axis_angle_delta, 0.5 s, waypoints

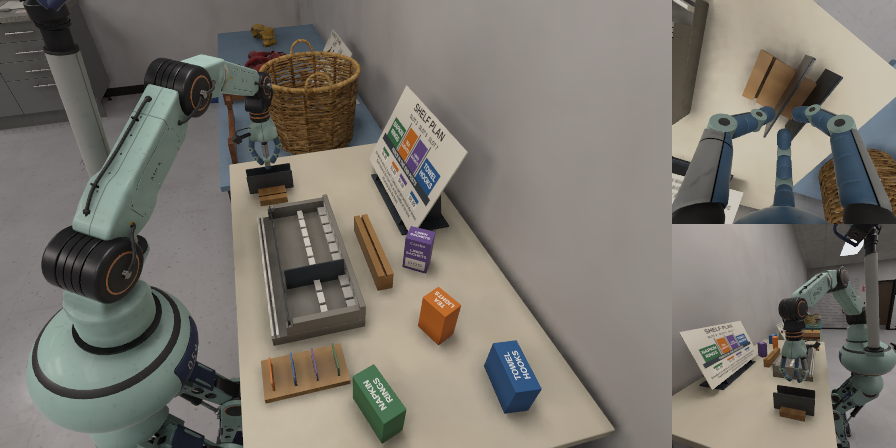R 212 595 121, -1 -2 -100, -16 99 -1, 24, tips 0 -20 146, 17 10 147, -17 10 146. Base. Camera 398 -518 821, 2 75 -66, 100 -5 -3

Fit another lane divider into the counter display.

position: -0.1 0.3 -3.5; rotation: 0.99 -0.11 0.08 0.5; thumb: 0.0 0.0 0.0; index: 0.0 0.0 0.0; middle: 0.0 0.0 0.0
